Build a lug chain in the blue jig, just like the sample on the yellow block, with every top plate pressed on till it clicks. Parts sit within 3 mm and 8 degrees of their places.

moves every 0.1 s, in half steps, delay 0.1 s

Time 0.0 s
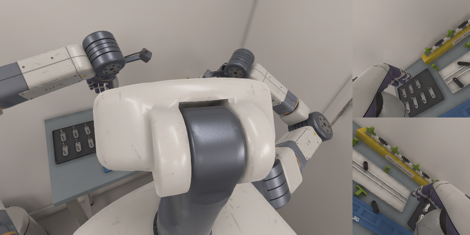C543 R535615404500600500451500587096t515488623i521606624m504606625r487607622l472604602e616607359 L454597372500600500549500413096t515512623i521394624m504394625r487393622l472396602e397566305

hold
B500495500
B500484500
B500468500
B500455500
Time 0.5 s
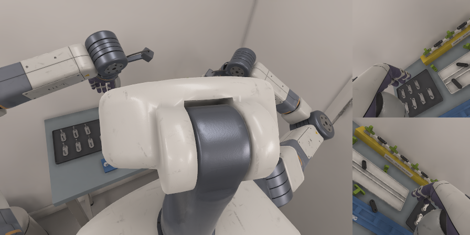C543 R540614407501600500451500587096t515488623i521606624m504606625r487607622l472604602e622607363 L458597374501600501549500413096t515512623i521394624m504394625r487393622l472396602e403566309

B499447501
B499445501
B500447500
B500455500
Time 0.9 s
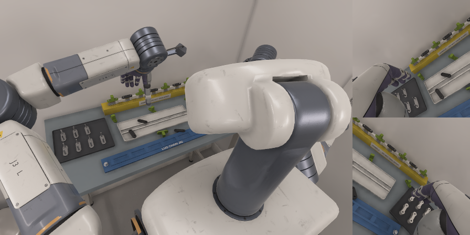C543 R562615419500600500451500587096t515488623i521606624m504606625r487607622l472604602e642607374 L481597386500600500549500413096t515512623i521394624m504394625r487393622l472396602e424566320

B500468500
B500484500
hold
hold
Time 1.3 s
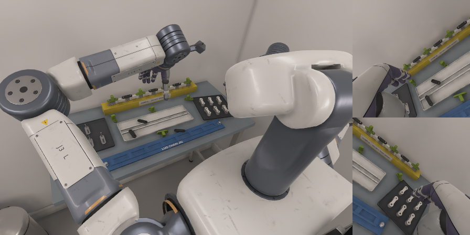C543 R570615424500600500451500587096t515488623i521606624m504606625r487607622l472604602e651607379 L490597391500600500549500413096t515512623i521394624m504394625r487393622l472396602e432566324

hold
hold
hold
hold
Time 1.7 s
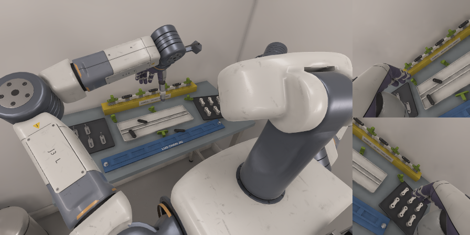C543 R569615423500600500451500587096t515488623i521606624m504606625r487607622l472604602e650607378 L488597391500600500549500413096t515512623i521394624m504394625r487393622l472396602e431566324

hold
hold
hold
hold
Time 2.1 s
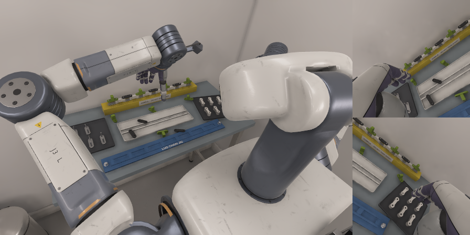C543 R569615423500600500451500587096t515488623i521606624m504606625r487607622l472604602e650607379 L488597390500600500549500413096t515512623i521394624m504394625r487393622l472396602e431566324

hold
B500495500
B500482500
B499466500
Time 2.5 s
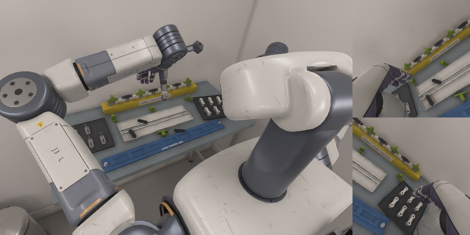C543 R571614424501600500451500587096t515488623i521606624m504606625r487607622l472604602e653607380 L489597391501600500549500413096t515512623i521394624m504394625r487393622l472396602e434566326

B499457500
B500457500
B500465500
B500483500
